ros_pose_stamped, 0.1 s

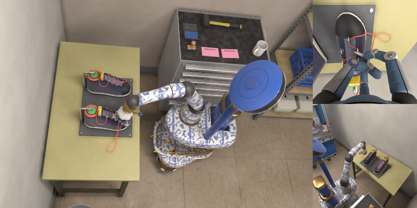R 561 178 171, 20 6 -98, 45 88 14, 13, tips 0 28 100, 8 2 136, -8 1 136. Base. Camera 627 930 1962, -14 -44 -89, -99 -2 17
pose: {position: {x: 0.5609, y: 0.1780, z: 0.1713}, orientation: {x: 0.240, y: 0.965, z: 0.051, w: 0.090}}
gripper: {position: 0.0133}
thumb: {thumb_x: 0.0000, thumb_y: 0.0282, thumb_z: 0.1005}
index: {index_x: 0.0078, index_y: 0.0015, index_z: 0.1358}
middle: {middle_x: -0.0077, middle_y: 0.0015, middle_z: 0.1360}
base: {forward: 0.0000, left: 0.0000, turn_left: 0.000}

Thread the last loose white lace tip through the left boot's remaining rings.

pose: {position: {x: 0.5759, y: 0.1362, z: 0.1831}, orientation: {x: 0.145, y: 0.982, z: 0.059, w: 0.104}}
gripper: {position: 0.0000}
thumb: {thumb_x: 0.0000, thumb_y: 0.0282, thumb_z: 0.0997}
index: {index_x: -0.0031, index_y: -0.0004, index_z: 0.1292}
middle: {middle_x: 0.0022, middle_y: 0.0003, middle_z: 0.1307}
base: {forward: 0.0001, left: -0.0001, turn_left: 0.000}
